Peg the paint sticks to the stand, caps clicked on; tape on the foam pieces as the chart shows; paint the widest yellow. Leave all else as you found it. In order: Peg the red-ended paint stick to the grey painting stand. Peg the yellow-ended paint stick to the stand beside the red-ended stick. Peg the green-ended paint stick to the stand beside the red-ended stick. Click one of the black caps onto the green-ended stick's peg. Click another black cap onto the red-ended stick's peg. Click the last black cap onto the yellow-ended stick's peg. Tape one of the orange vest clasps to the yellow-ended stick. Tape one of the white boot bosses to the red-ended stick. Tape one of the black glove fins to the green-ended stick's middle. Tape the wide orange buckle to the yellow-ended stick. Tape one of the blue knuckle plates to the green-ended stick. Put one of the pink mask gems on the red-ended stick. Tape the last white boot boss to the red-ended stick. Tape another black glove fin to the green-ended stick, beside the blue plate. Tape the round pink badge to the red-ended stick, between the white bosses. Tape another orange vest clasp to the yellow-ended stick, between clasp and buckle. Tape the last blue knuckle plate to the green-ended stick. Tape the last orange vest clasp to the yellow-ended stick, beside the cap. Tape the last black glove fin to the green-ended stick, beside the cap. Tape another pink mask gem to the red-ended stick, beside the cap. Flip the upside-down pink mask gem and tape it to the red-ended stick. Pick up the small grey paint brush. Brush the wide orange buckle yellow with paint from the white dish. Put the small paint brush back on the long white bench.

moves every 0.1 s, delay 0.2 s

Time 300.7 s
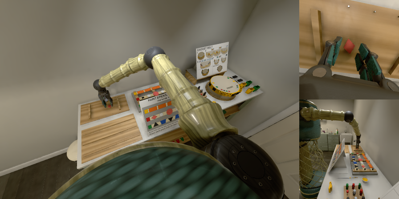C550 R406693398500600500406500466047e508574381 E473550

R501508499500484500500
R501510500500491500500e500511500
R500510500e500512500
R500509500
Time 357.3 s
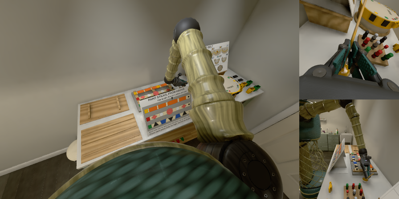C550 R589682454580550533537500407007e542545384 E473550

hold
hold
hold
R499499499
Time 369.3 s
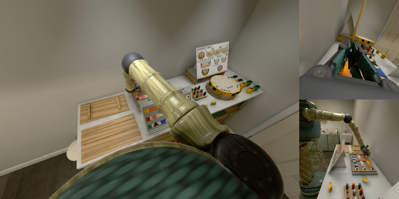C550 R508670450592494538538500408007e480574369 E473550

R496500508
R491501521
R491500520
R495500510
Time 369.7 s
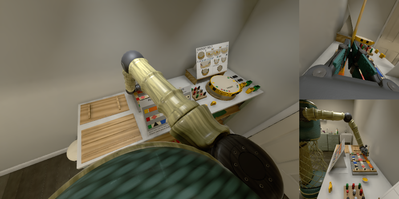C550 R508671450593494537537500407007e480574369 E473550

R500500498
R504500490
R504498490
R502496493
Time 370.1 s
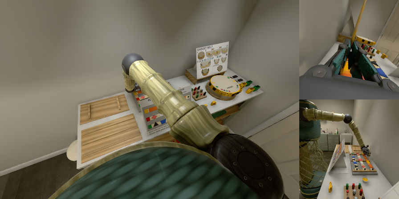C550 R507671451592494538538500408007e480574368 E473550

R501496497
hold
hold
hold
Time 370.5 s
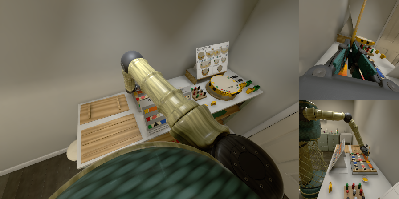C550 R508670449592494538538500407007e479572368 E473550

R497496501
R493492504e501496502
R487486507
R484483508
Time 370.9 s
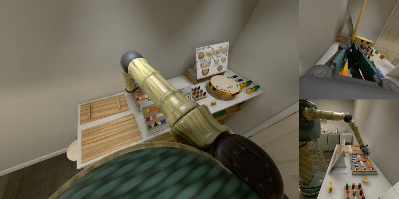C550 R507669450592494538538500407007e479572368 E473550

R486485507
R491490504
R496495502
hold
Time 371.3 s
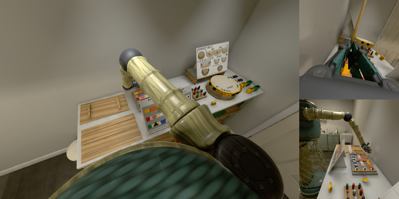C550 R501662453592494538538500407007e478569368 E473550

hold
hold
R507500500500500502500
R517501500499500503500
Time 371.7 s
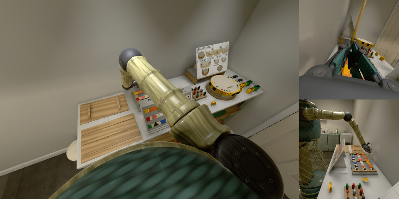C550 R501662453592494538538500407007e478569367 E473550

R533502500498500506500e519480510
R547503500497500508500e529473514
R557503501496500510500
R559504501495501511500
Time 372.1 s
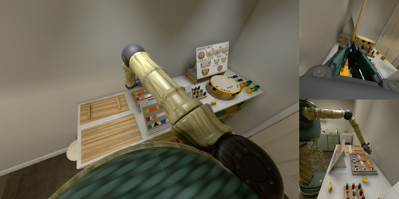C550 R514663453592502538538500408007e486561371 E473550

R560503500495501511500e541470514
R560504500495500511500e545471513
R560504500496500512500e547473512
R560504500496500511500e547476510
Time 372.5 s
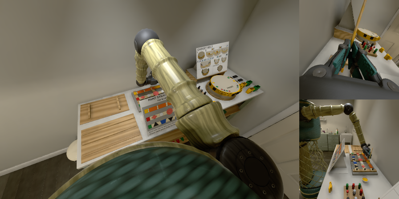C550 R540665454591519537538500408007e502549377 E473550

R560503501495500511500e549477508
R560504500495500511500e551479506
R559504500496500511500e552482505
R558504500496500511500e553484503
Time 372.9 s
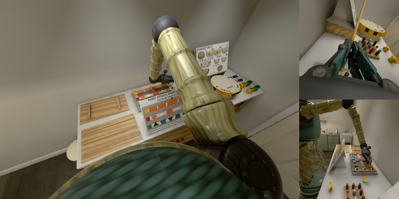C550 R566666454586536535538500407007e523539380 E473550

R549508500496500509500e545491502
R537514499497500507500e534501503
R520521500e517513505
R506526500
